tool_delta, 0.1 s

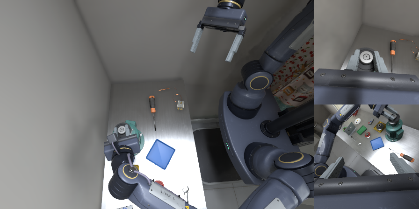R 165 354 362, -31 67 -68, -73 29 62, 110. L -140 578 187, -23 54 81, 96 0 27, 32. Camera 785, 0 89 46, 100 0 0

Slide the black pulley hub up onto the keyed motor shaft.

R500500500 L485501509500500500490
